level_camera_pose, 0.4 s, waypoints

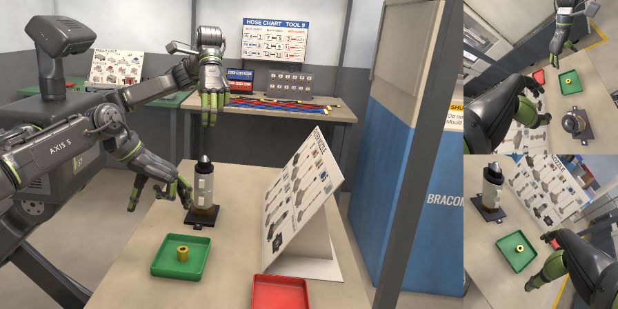R -138 397 729, 0 100 0, 96 0 29, 96, tips 15 -12 123, 24 105 124, 6 106 125, -10 40 66, -21 39 59. L -51 254 949, 1 100 1, -20 0 98, 48, tips 15 -16 124, 24 -78 125, 6 -79 125, -10 -40 66, -21 -39 59. Base. Camera 572, 2 35 94, 100 -6 0
R466599432500600500596500529096t500500500i500500500m500500500r500500500l500500500 L487564487501600501480500598048t500500500i500500500m500500500r500500500l500500500 B500500500

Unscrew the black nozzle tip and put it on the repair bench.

Rm499500500 L487577495500600500547500589050t500502500i500499500m500499500l500500501
